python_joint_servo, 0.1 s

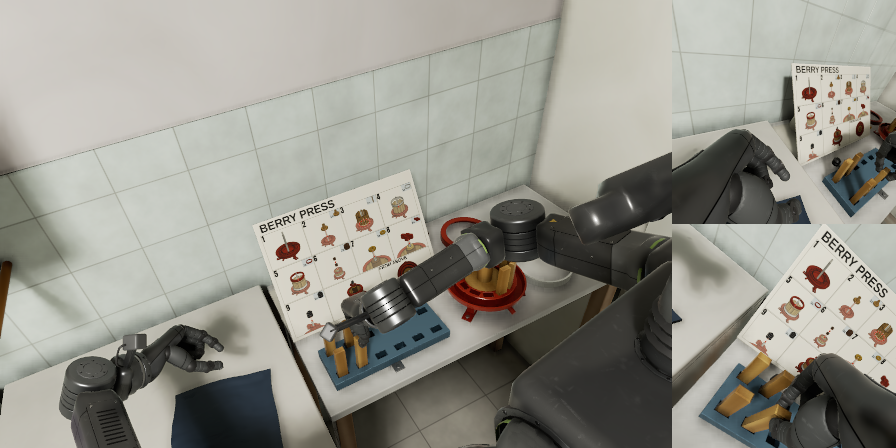R joints 75 1 -89 94 37 -98 98, 443 97 115, 0 0 -100, 99 -14 0, 1, tips 15 34 124, 16 56 125, 6 44 65, -9 41 58, -21 40 52. L joints 65 60 -62 59 133 -73 -20, 520 359 191, -29 -69 -67, -92 38 0, 11, tips 15 -28 124, 15 -66 126, 6 -43 74, -10 -40 66, -22 -39 59. Torso joints 318. Base. Camera -66 387 883, 69 -37 -62, -54 -83 -10
right.servo_j([1.316, 0.020, -1.558, 1.649, 0.653, -1.706, 1.708])
right.gripper.move(0.001)
right.move_thumb(0.015, 0.034, 0.124)
right.move_index(0.016, 0.056, 0.125)
right.move_middle(0.006, 0.044, 0.065)
right.move_ring(-0.009, 0.041, 0.058)
right.move_little(-0.021, 0.040, 0.052)
left.servo_j([1.140, 1.047, -1.075, 1.026, 2.322, -1.280, -0.345])
left.gripper.move(0.011)
left.move_thumb(0.015, -0.028, 0.124)
left.move_index(0.015, -0.066, 0.126)
left.move_middle(0.006, -0.043, 0.074)
left.move_ring(-0.010, -0.040, 0.066)
left.move_little(-0.022, -0.039, 0.059)
torso.move(0.318)
base.move(0.000, 0.000, 0.000)

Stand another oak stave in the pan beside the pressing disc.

right.servo_j([1.343, 0.051, -1.516, 1.704, 0.686, -1.764, 1.710])
right.gripper.move(0.000)
right.move_thumb(0.017, 0.049, 0.119)
right.move_index(0.018, 0.042, 0.120)
right.move_middle(0.006, 0.044, 0.064)
right.move_ring(-0.009, 0.041, 0.057)
right.move_little(-0.021, 0.041, 0.052)
left.servo_j([1.140, 1.047, -1.075, 1.027, 2.322, -1.280, -0.345])
left.gripper.move(0.012)
